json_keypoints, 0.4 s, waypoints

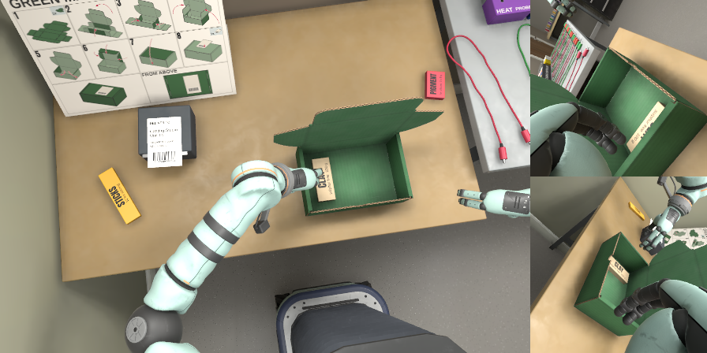R 403 -229 995, 17 -12 -98, 35 94 -5, 63, tips 13 1 104, 17 77 105, 3 77 105. L 511 117 935, 24 7 -97, -5 100 6, 48, tips 12 -9 104, 18 -70 106, 3 -70 105. Base. Camera 354 203 1810, 20 -3 -98, -15 -99 0
{"right": {"points": [382.2, -214.5, 1112.3, 388.4, -267.8, 997.2, 417.2, -189.6, 992.7], "thumb": [12.7, 1.2, 104.4], "index": [17.3, 77.1, 105.5], "middle": [3.5, 77.4, 105.0]}, "left": {"points": [482.8, 108.7, 1051.5, 509.8, 150.8, 937.2, 513.0, 83.2, 933.2], "thumb": [12.5, -9.1, 104.3], "index": [17.9, -69.7, 105.6], "middle": [3.2, -69.5, 105.3]}, "base": [0.0, 0.0, 0.000]}

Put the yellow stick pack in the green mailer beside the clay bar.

{"right": {"points": [382.1, -214.1, 1112.4, 388.3, -267.8, 997.3, 417.3, -189.2, 992.8], "thumb": [12.8, 0.8, 104.1], "middle": [3.5, 77.2, 104.8]}, "left": {"points": [491.9, 264.5, 1048.7, 520.4, 313.0, 937.2, 533.3, 245.7, 932.4], "thumb": [12.5, -8.9, 104.3], "index": [17.9, -69.5, 105.6], "middle": [3.3, -69.5, 105.3]}, "base": [0.0, 0.1, 0.000]}
